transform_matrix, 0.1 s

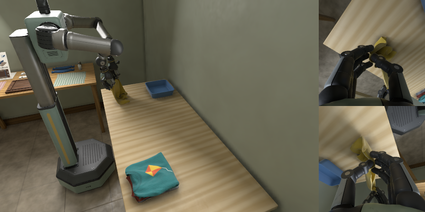R 362 -12 164, 16 7 -98, -90 42 -12, 1, tips 0 -6 143, 23 5 144, 0 13 148, -23 4 144. L 433 144 164, 13 -8 -99, 64 -75 14, 2, tips 0 7 143, 23 -4 145, 0 -13 148, -23 -3 144. Base. Camera 291 -1400 897, 28 77 -57, 94 -34 0
right matrix: -0.401 -0.902 0.161 0.362 -0.906 0.416 0.073 -0.012 -0.133 -0.117 -0.984 0.164; gripper: 0.001; thumb: 0.000 -0.006 0.143; index: 0.023 0.005 0.144; middle: 0.000 0.013 0.148; ring: -0.023 0.004 0.144
left matrix: 0.754 0.644 0.127 0.433 0.655 -0.752 -0.076 0.144 0.046 0.140 -0.989 0.164; gripper: 0.002; thumb: 0.000 0.007 0.143; index: 0.023 -0.004 0.145; middle: 0.000 -0.013 0.148; ring: -0.023 -0.003 0.144
base: 0.000 0.000 0.000

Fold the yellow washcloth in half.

right matrix: -0.350 -0.919 0.181 0.368 -0.928 0.367 0.071 -0.029 -0.131 -0.143 -0.981 0.186; gripper: 0.000; thumb: 0.000 0.002 0.140; index: 0.023 0.004 0.144; middle: 0.000 0.002 0.144; ring: -0.023 0.003 0.144
left matrix: 0.675 0.722 0.151 0.430 0.736 -0.673 -0.075 0.138 0.048 0.162 -0.986 0.185; gripper: 0.000; thumb: 0.000 -0.001 0.139; index: 0.023 -0.004 0.144; middle: 0.000 -0.003 0.144; ring: -0.023 -0.002 0.144
